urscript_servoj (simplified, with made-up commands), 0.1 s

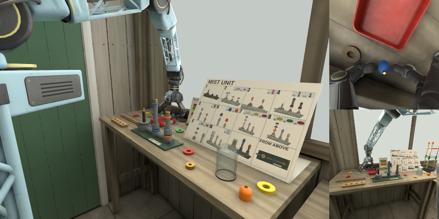R joints 28 66 22 76 -24 44 -80, 833 -202 9, 1 5 -100, 19 98 5, 41, tips 0 -33 158, 30 125 157, 0 31 160, -30 123 158. Torso joints 544. Camera -216 -461 312, 93 28 -23, 28 -96 -1
servoj([0.4974, 1.1436, 0.3793, 1.3184, -0.4253, 0.7655, -1.3902])
rq_move(187)
set_thumb([0.000, -0.033, 0.158])
set_index([0.030, 0.125, 0.157])
set_middle([0.000, 0.031, 0.160])
set_ring([-0.030, 0.123, 0.158])
set_torso([0.544])

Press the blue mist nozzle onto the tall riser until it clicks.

rq_move(204)
set_thumb([0.000, -0.027, 0.158])
set_middle([0.000, 0.026, 0.160])
set_ring([-0.030, 0.124, 0.157])
